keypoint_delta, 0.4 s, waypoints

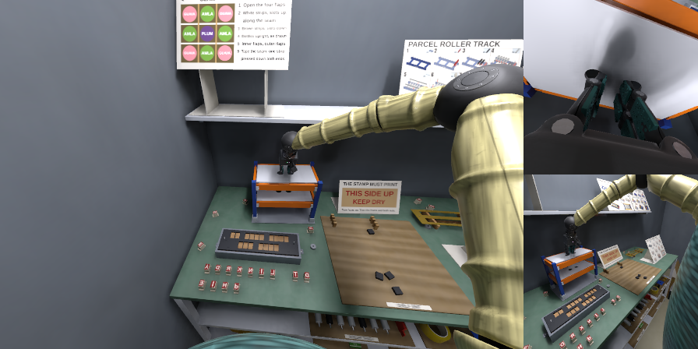R 124 515 762, 1 90 44, -100 0 2, 24. Base. Camera 805, 0 58 81, 100 0 0

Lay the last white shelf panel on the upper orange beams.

R499506494488496508514496507 B500500500
